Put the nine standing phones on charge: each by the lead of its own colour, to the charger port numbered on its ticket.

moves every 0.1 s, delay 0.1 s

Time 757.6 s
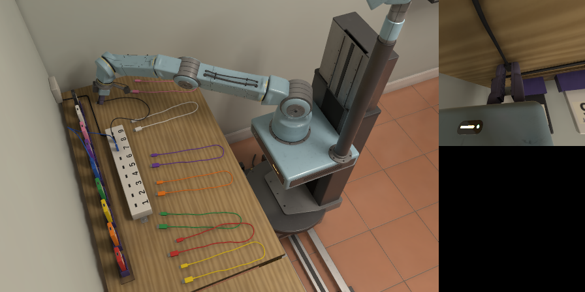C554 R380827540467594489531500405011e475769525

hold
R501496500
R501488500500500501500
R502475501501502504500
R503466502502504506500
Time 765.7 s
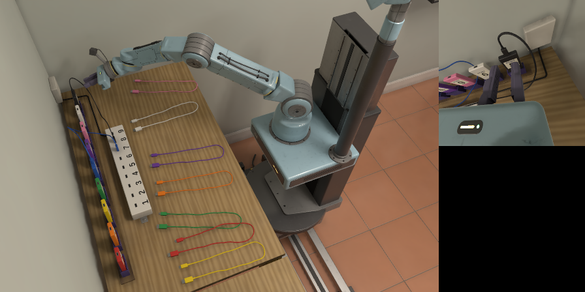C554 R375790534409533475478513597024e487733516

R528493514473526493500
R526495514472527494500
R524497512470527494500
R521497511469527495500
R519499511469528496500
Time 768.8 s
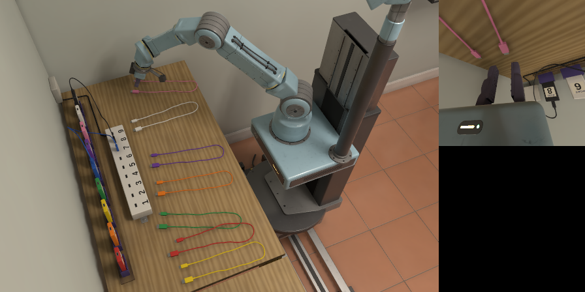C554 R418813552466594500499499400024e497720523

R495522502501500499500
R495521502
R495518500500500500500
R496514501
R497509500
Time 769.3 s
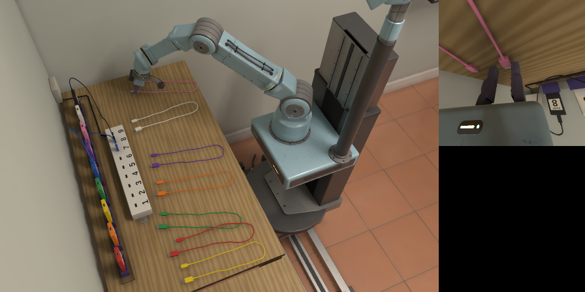C554 R415824553466594500499500400024e492727525

R498506500500500500476
R500502502
R500502503
hold
hold
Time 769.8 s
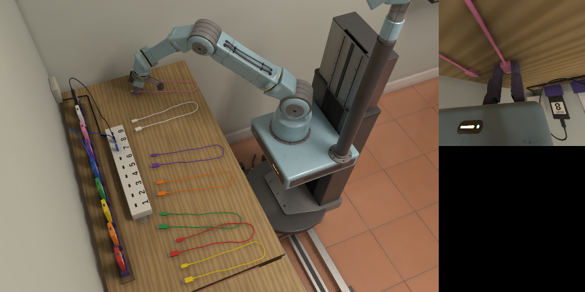C554 R415827554466594501499500400016e491729526

hold
hold
R500496498
R500489498500499500500
R500477498503496502500
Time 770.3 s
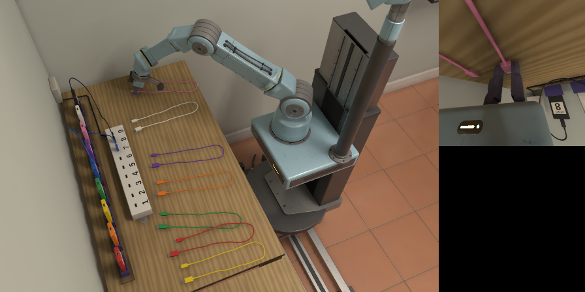C554 R415826554466594500499500400015e491729526

R499467496505492504500
R498461492510485506500
R496461489515479508500
R496467485519473508500
R497477482521470508500
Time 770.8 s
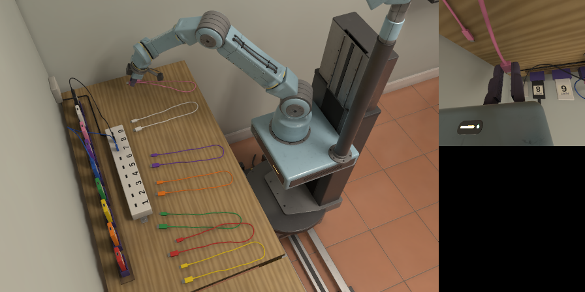C554 R414809551457590506520516403015e499718523

R498484479522468508500
R499488478522467507500
R500492478522467506500
R500494476523467506500
R500495475524468507500
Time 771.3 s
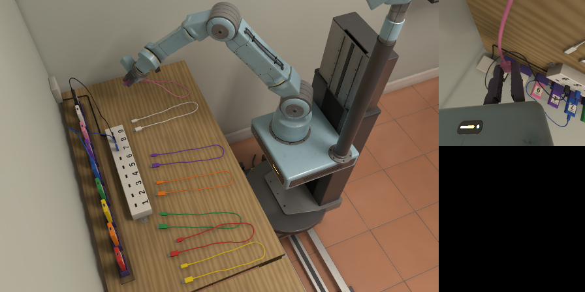C554 R413800539441580509564554446015e507709522

R500497475524468507500
R501498475525468508500
R501498475525469508500
R501499473525470508500
R500499475525471509500e499499488
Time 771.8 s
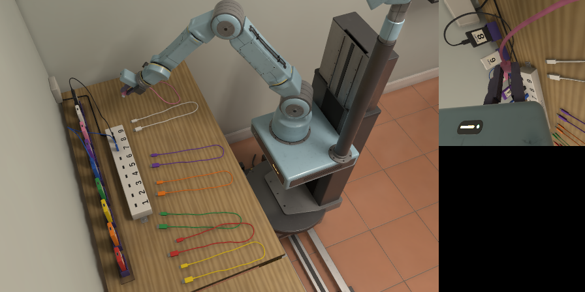C554 R413798525426567503566572520015e510707520

R500500474526472510500e497501485
R499501474527473511500e495502481
R498501473528473512500e494504479
R498501474527474512500
R496503474527474514500
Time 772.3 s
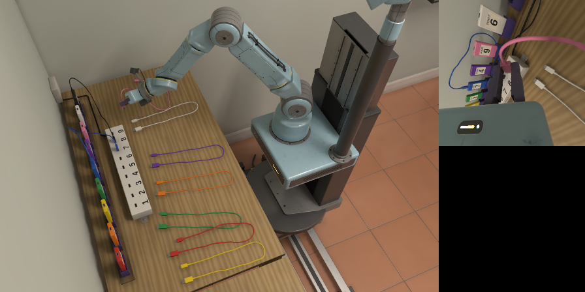C554 R413798511416553490525554580015e508707510

R493505474527475515500
R486511476524477514500
R480515478520479513500
R478519484514484509500
R481520490508489506500
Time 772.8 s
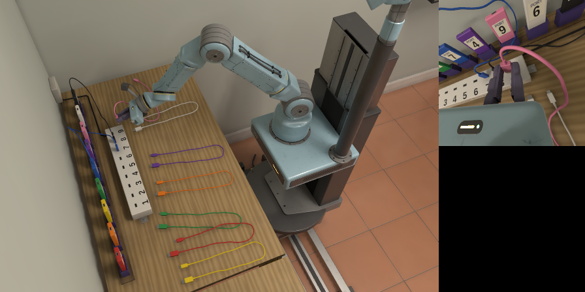C554 R407802497412539471473510596015e499716501

R487516494504494504500
R493512497502497502500
R498505499
R499502500
hold
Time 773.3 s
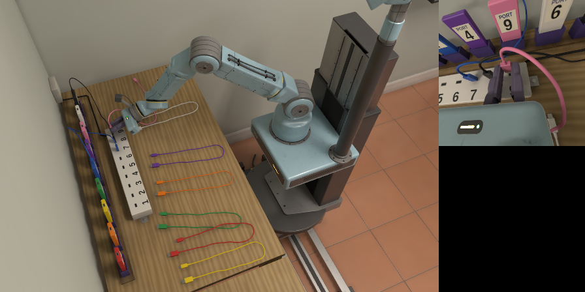C554 R401810494414536464462500592015e492725500

hold
hold
R500502501
R501504501
R500505500
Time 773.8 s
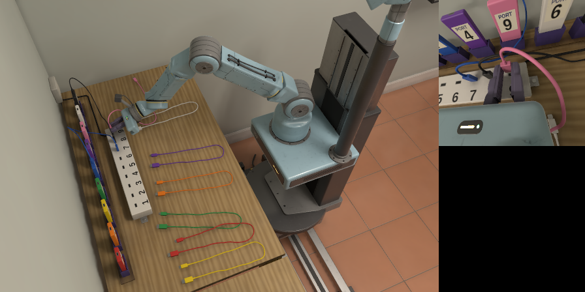C554 R401810494414536465462500593015e492726500

R500505500
R500504500
R500504500
R500505500
R501508500
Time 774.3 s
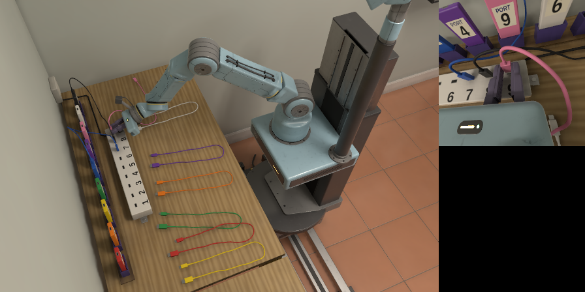C554 R401812494413536465462500593015e491727500

R500511500500500499500
R500513500
R500515500e495507503
R500517500
R500514500
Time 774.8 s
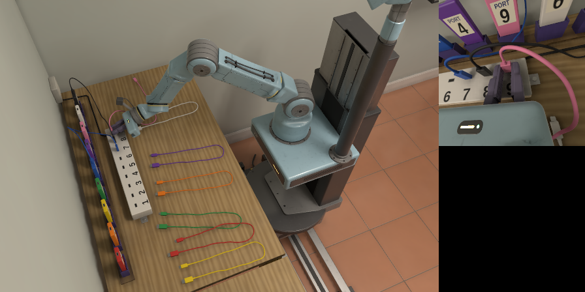C554 R401815494413534464462500592015e489729501

hold
hold
R500509500
R500504500
R500501500
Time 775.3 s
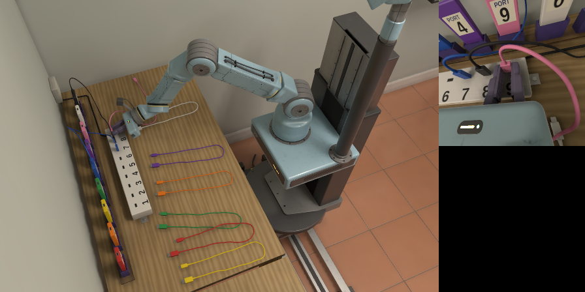C554 R401815494413534464462500592015e489729501

R500499500
hold
hold
R501499500500500500510
R501500500
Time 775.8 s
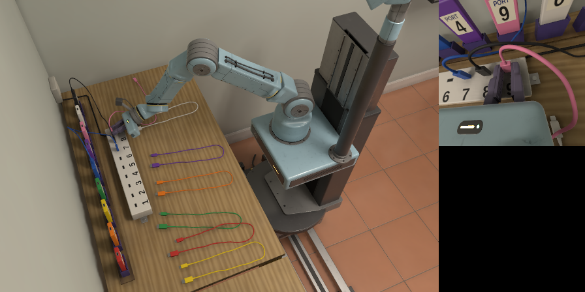C554 R401815494414536465462500593015e490728500

R500501501
R500501502
R502499503
R506497504
R511496505
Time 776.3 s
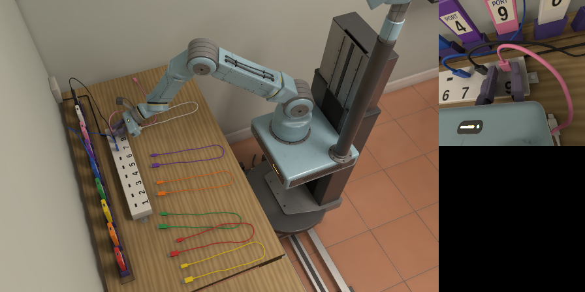C554 R401814495414536465462500592025e490728501

R514495506
R513494505
R510496504
R506498502
hold
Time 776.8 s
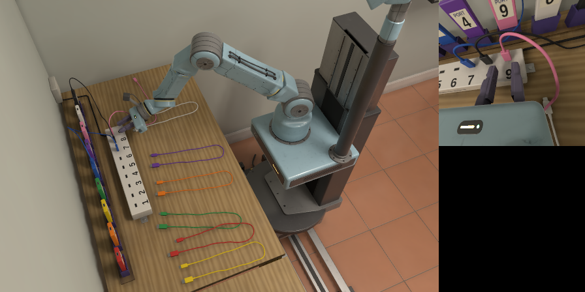C554 R408812497414536465462500593025e493724502

R500500500
hold
R500499500499500500495
R500496501498501499500
R500490503497503497500
R500481505493507494500
R500474508488511491500
